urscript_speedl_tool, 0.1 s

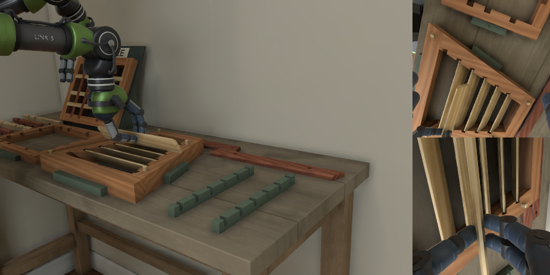R -187 247 957, 39 81 45, 52 -59 62, 3, tips 0 -11 145, 12 9 147, -12 9 147. L -340 109 1122, 0 100 0, 43 0 90, 126, tips 0 75 145, 12 -74 147, -12 -74 147. Base. Camera 356, -1 27 96, 100 5 0

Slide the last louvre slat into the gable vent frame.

speedl(in_tool([0.055, -0.155, -0.119, -0.10, 0.05, -0.04]), a=5) # right
rq_move(255) # right
set_thumb([0.000, 0.000, 0.000]) # right
set_index([0.000, 0.000, 0.000]) # right
set_middle([0.000, 0.000, 0.000]) # right
speedl(in_tool([0.000, 0.000, 0.000, 0.00, 0.00, 0.00]), a=5) # left
rq_move(0) # left
set_thumb([0.000, 0.000, 0.000]) # left
set_index([0.000, 0.000, 0.000]) # left
set_middle([0.000, 0.000, 0.000]) # left
set_base([0.000, 0.000, 0.00])
